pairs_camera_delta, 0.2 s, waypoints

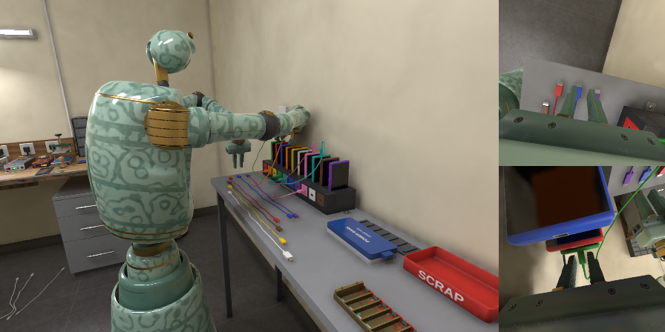R 140 -136 1308, -28 31 91, -93 13 -33, 21. L -54 -4 1343, -3 90 44, 93 -14 34, 21. Base. Camera 406, -4 -96 -26

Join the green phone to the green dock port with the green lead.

R: position x=+0 y=+0 z=+0 rotation rx=-0.4 ry=-0.1 rz=-0.1 | L: position x=+0 y=+0 z=+0 rotation rx=+0.0 ry=+0.3 rz=-0.1 | base forward=+0 left=+0 turn_left=+0.0
